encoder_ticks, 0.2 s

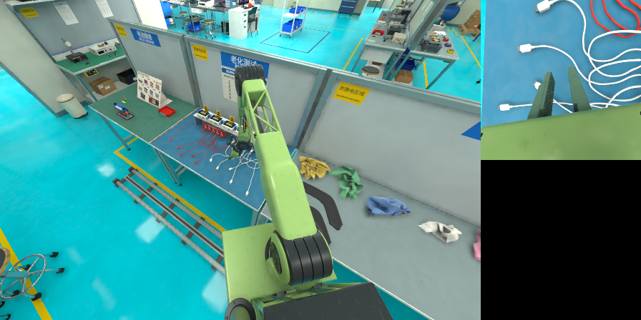R joints -1 71 106 -71 -29 4, 839 128 68, 19 46 -87, 93 -37 1, 26. Torso joints 974. Base. Head -10 52. Camera 14 182 1088, 61 -11 -79, -17 -99 0
2032,2855,3260,1245,1721,2096,26,974,0,0,2048,1935,2640

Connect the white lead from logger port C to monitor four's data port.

2037,2860,3253,1060,1710,2111,26,974,0,0,2048,1935,2639
